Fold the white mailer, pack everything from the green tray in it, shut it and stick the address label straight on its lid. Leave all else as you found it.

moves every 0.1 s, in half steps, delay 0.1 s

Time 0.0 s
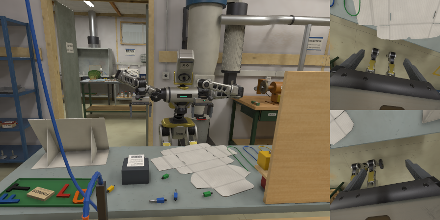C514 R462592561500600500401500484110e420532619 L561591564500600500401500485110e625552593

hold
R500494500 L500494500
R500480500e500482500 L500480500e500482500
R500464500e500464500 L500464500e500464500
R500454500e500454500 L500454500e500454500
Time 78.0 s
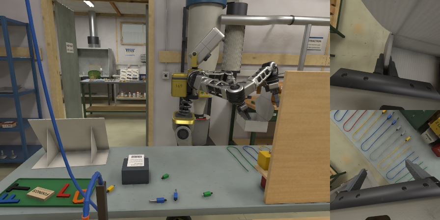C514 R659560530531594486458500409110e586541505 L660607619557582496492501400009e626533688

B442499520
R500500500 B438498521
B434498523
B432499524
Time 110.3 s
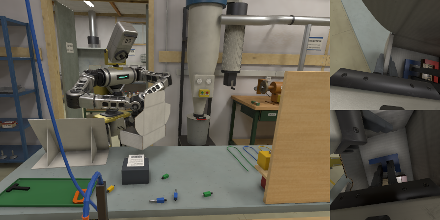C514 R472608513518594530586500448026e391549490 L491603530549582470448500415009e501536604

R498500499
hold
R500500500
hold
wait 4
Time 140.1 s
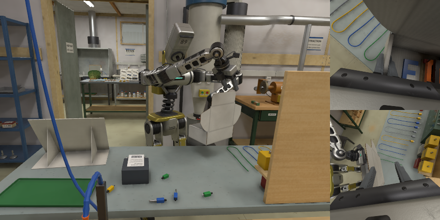C514 R576534494550582529550500414054e493519517 L590603533529582451414500449009e625530600

B493500449
B494500457
R502500501 L502498501 B496500466
B497500475
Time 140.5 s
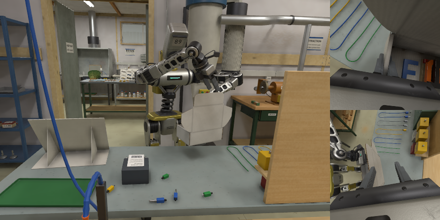C514 R555534488554582521537500407054e478519522 L574603525522582447407500462009e619530587

R504500501 B498500485
R503504500 L502502501 B499500494
hold
hold
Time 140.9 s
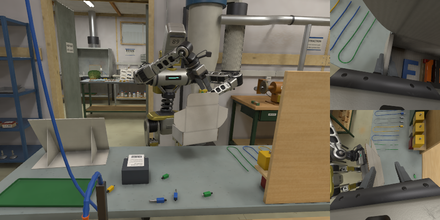C514 R550535487554582519534500406054e475519524 L571603523520582446406500466009e618530584

hold
hold
R500502500 L500500500
R500510500e500510500 L500510500e500510500
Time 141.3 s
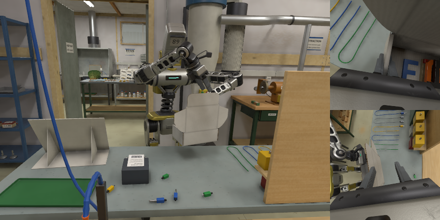C514 R551535487554582519534500406054e475519524 L571603523520582446406500466009e619530584

R500526500e500526500 L500526500e500526500
R500540500e498540499 L500540500e500540500
R500548500e496546499 L500546500e500546500
R500546500e496546499 L500546500e500546500
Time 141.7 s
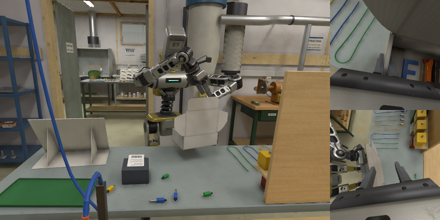C514 R551541487554582519534500406054e475524524 L571610523520582446406500466009e618535584

R500540500e500540500 L499540502e500542500
R500538500e500538500 L499536502e500538500
R500536500e500536500 L499534502e500536500
R500532500e500534500 L500530500e502534501
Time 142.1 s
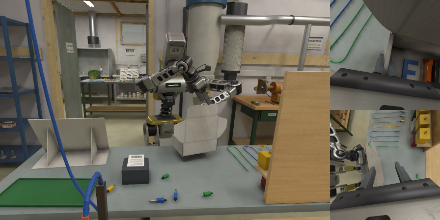C514 R551552487554582519534500406054e474535523 L571620523520582446406500466009e618546584

R499528502e500528500 L498526499e502530501
R500524503e503528503 L500524500e502530501
R500514500e506518502 L500514500e502520501
Le502508501
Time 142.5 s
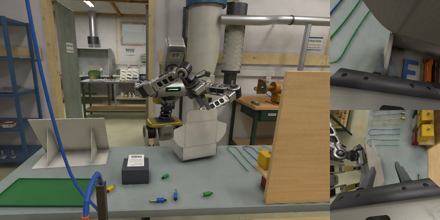C514 R550557487554582519534500406054e474540523 L571625523520582446406500466009e618551584

hold
hold
hold
R500506497 L500504497
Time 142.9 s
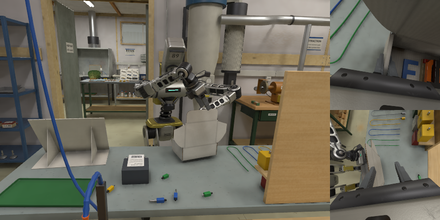C514 R551557487554582519534500406054e475541524 L571625523520582446406500466009e618551584

R500512497 L500510494
R500514497 L500514494
R500514497 L500514497
R500514497 L498514499
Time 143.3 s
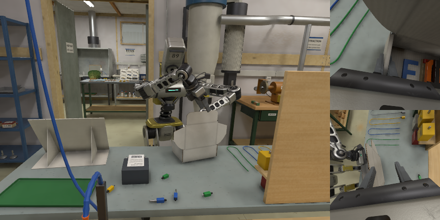C514 R551559486554582519534500406054e475543523 L571628522520582446406500466009e618553584

R500514497 L500514500500500500521
L500510500
hold
hold
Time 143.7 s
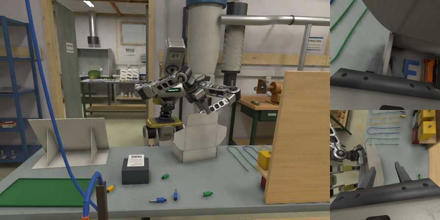C514 R551561486554582519534500406054e474544523 L571630522520582446406500466030e617554583

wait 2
L499494504502500501500
L496460517512500505500
L492426528520500507500
L491418532523504507500e514438520
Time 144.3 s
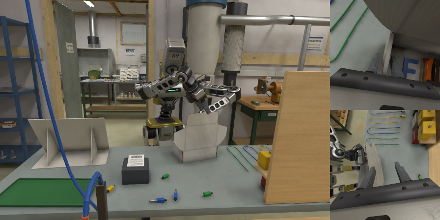C514 R551561486554582519534500406054e474544523 L571626523519584449406500466030e618552584

L497428529523510507500e513446524
L504446520519524506500e520464532
L515464513513538503500e526480543
L522474511512550502500e528486547
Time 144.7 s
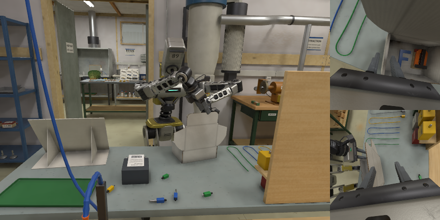C514 R550561486554582519534500406054e474544523 L570610529509592462402500478030e623541592

L526480509512556502500
L529478506507558504500
L529480506503558505525
L531480503495556509500
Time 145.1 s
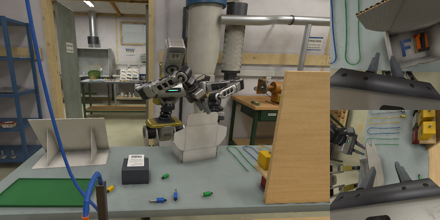C514 R550561486554582519534500406054e474544523 L575606531494594467401499514030e628540600

L533482502490556512500
L535482499483554517500
L535482496479550519500
L533482492476548522500
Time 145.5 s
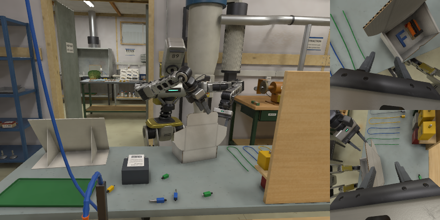C514 R550561486554582519534500406054e474544523 L583601532469589467418492556055e634547615

L532482487474548525500
L531482479474546525500
L526480467472546524500e497522479
L517478446472546524500e484522439
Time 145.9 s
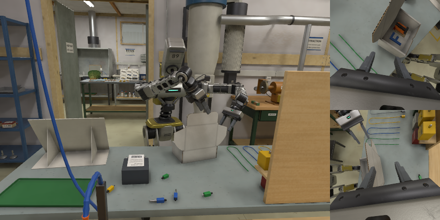C514 R551561486554582519534500406054e474544523 L591597528442574467443493582055e635553616

L510478432476544522500e472526416
L503486453486526514500e478514437
L501494483493508505500e491506479
L503496500
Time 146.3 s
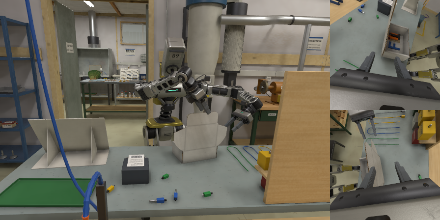C514 R550561485554582519534500406054e474544523 L592593517426561474466499594055e631556604

hold
R498506499 L494504498
R503516500 L468506488
R506528502 L439508477
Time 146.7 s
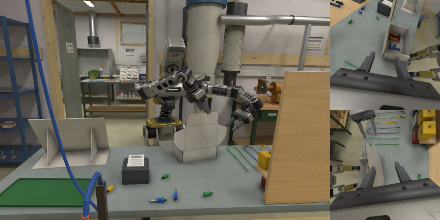C514 R550561486554582519534500406054e474544523 L591593517426561473466500594055e630556604

R507534501 L422510471
R508534499 L421510470e483494465
R509534502 L422508471e480494462
R507532504 L430506475501500498460
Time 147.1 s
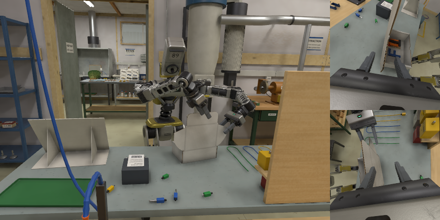C514 R552569486554582519534500406054e474549523 L575596511426562473466500594055e627557596

R504520501 L455506485500500500460
L484504494500500500460
hold
R499498504
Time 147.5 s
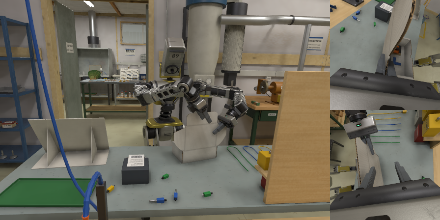C514 R553572486554582519534500406054e473551522 L567597508426562473466500594003e625557593

R488498529
R478500557
R476510566e433526493
R478520560e446524496
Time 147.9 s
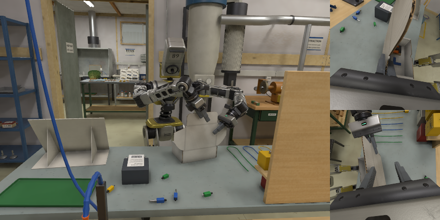C514 R550572494554582518533499406053e463555521 L567597508426562474467500594003e625557593

R483540551
R486558538
R492568519
R496568502
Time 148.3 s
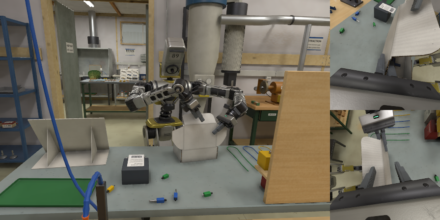C514 R547578503555581519533499406054e457561521 L567597508426562473467501594004e625557593

R499558492
R502542486
R502492470
R498444459
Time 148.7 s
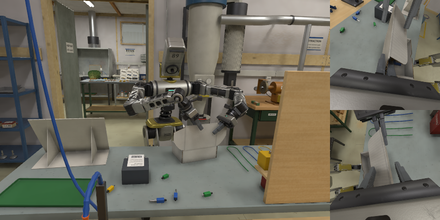C514 R547588502554582520534501406055e457565522 L567597508426562473466500594003e625557593

R493442462498500499500
R487472476500500497500
R471494478502500491500
R450502473506500484500
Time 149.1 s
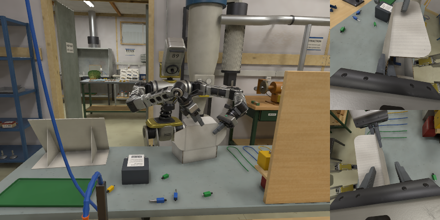C514 R545579495556581520534500406054e457561521 L567597508426562473466500594003e625557593

R420510461509500477500
R407514455509500474500e425532515
R435512468506500481500e448518511
R476506488
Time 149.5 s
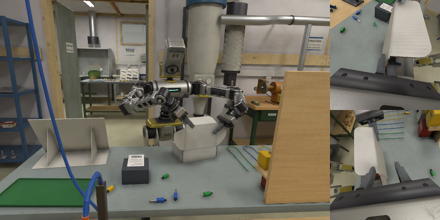C514 R528581487568569524533500406054e444567523 L567597508426562473466500594003e625557593

hold
hold
hold
hold
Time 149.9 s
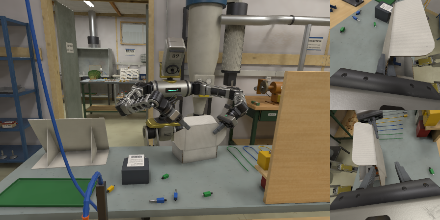C514 R528581487569568525534500406054e443567523 L567597508426562473466500594003e625557593

R500498500 L500498500
hold
R500498500
L500498500
hold
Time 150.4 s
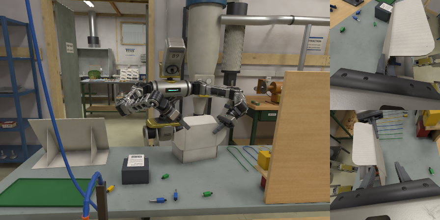C514 R528581487569568525534500406054e443567523 L567596508426562473466500594003e625557593

hold
R453506478506500487500
R410514458509500474500
R414522456509500474500
R451528469507500482500
